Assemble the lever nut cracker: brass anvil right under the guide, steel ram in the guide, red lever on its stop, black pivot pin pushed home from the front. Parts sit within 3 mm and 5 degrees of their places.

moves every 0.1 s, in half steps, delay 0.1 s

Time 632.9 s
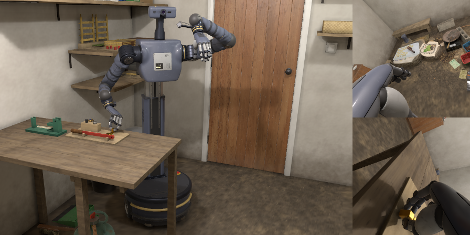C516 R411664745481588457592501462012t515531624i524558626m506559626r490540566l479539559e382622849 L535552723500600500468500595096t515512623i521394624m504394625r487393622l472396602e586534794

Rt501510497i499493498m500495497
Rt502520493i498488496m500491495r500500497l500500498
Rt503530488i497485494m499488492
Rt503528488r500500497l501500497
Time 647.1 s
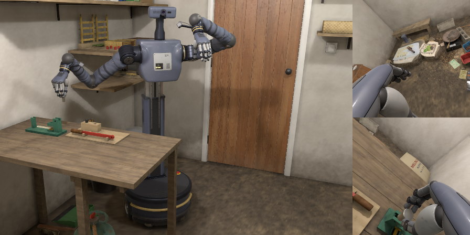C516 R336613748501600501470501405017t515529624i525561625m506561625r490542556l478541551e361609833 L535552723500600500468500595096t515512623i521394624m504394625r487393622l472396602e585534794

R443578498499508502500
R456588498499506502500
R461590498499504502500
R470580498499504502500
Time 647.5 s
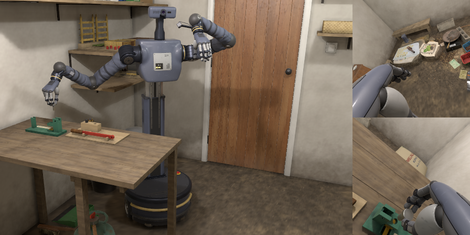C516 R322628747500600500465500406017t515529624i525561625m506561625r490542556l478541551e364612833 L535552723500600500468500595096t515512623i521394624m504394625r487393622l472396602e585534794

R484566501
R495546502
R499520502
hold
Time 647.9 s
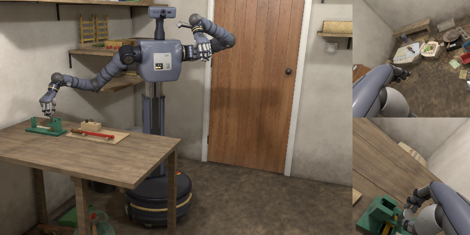C516 R317642747500600500463500407017t515529624i525561625m506561625r490542556l478541551e367616833 L535552723500600500468500595096t515512623i521394624m504394625r487393622l472396602e585534794

hold
hold
R500500500
R501504498
R502506496
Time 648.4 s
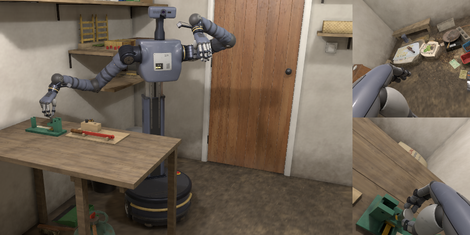C516 R317643747500600500463500407017t515529624i525561625m506561625r490542556l478541551e367616833 L535552723500600500468500595096t515512623i521394624m504394625r487393622l472396602e585534794

R502508496
R502510496
R501510498
R500510500
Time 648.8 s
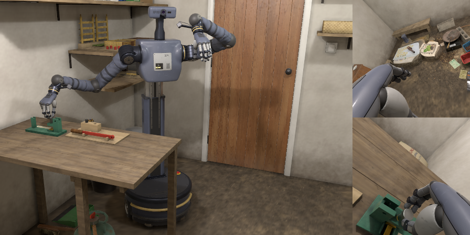C516 R318645746500600500463500407017t515529624i525561625m506561625r490542556l478541551e368617833 L535552723500600500468500595096t515512623i521394624m504394625r487393622l472396602e585534794

R500510500
R500510500
R500510500
R502510501
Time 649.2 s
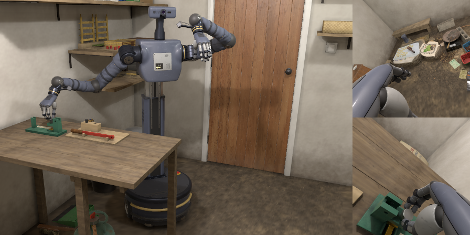C516 R318648746500600500463500407017t515529624i525561625m506561625r490542556l478541551e369618833 L535552723500600500468500595096t515512623i521394624m504394625r487393622l472396602e585534794

R502510501
R500510500
R500510500
R500510500
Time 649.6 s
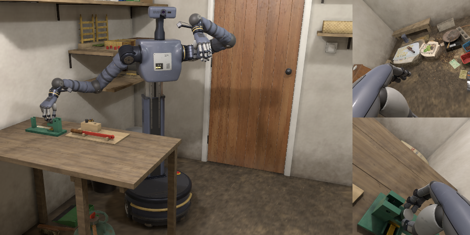C516 R318650746500600500463500407017t515529624i525561625m506561625r490542556l478541551e369618833 L535552723500600500468500595096t515512623i521394624m504394625r487393622l472396602e585534794

R500510500
R500510500
Rt501521493i497488496r500501499l500501500
R499504502502500501500
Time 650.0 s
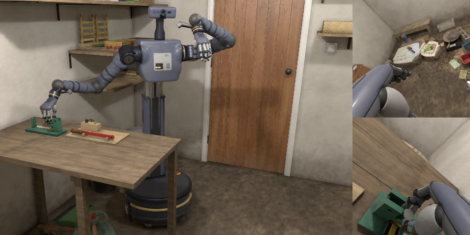C516 R318652746500600500463500407017t515528624i525560625m506561625r490542556l478541551e370619833 L535552723500600500468500595096t515512623i521394624m504394625r487393622l472396602e585534794

hold
R499504502
R500500500500500500500
hold
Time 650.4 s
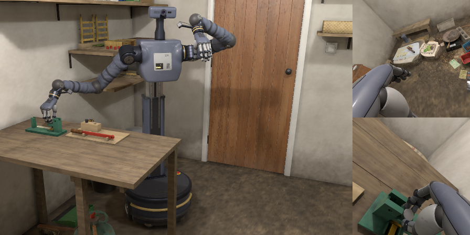C516 R318652746499600500463500407017t515528624i524560625m506561625r490543556l478542551e370619833 L535552723500600500468500595096t515512623i521394624m504394625r487393622l472396602e585534794

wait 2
Rt501518495i498490497m500491496
R499502502t500508498i499496499m500496498
R499504502t500499500i500501500m500501500
Rt500498500i500502500m500502500
Rt500497500i500503500m500503500
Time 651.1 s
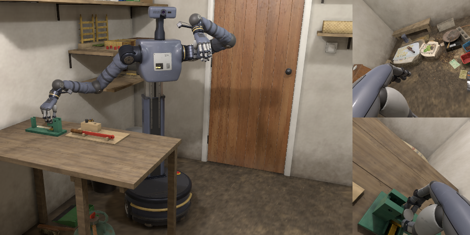C516 R318652746499600500463499407019t515527624i524561626m506561625r490543556l478542551e370619833 L535552723500600500468500595096t515512623i521394624m504394625r487393622l472396602e585534794

Rt500497500i500505500m500504500
Rt500492500i500513500m500510500r500498504l501498502
Rt500495500i500515500l500499503
Rt500498500m501508500r500498507l501498506
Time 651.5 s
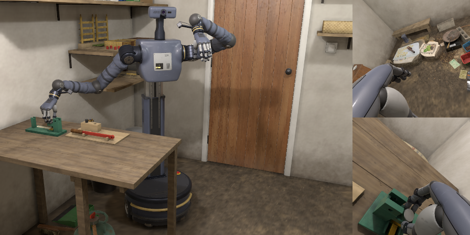C516 R318652746499600500463499407028t515523624i524565625m506566625r490543556l478541551e370619833 L535552723500600500468500595096t515512623i521394624m504394625r487393622l472396602e585534794

R500500500i500502500m501502500l500500504
Ri500498500r500500503
Rr500500502l500500502
R500498500r500500502
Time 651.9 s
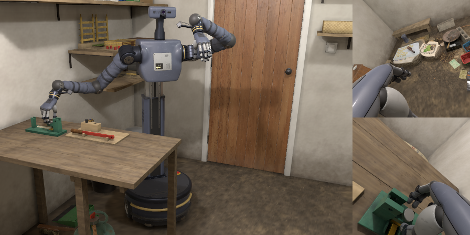C516 R318653746499600500463500407038t515520624i524574625m506573625r490541563l478540557e370619833 L535552723500600500468500595096t515512623i521394624m504394625r487393622l472396602e585534794

R500480500i500499500r500500502
R500458500r500500502l501500501
R511438496
R524428492l501500501
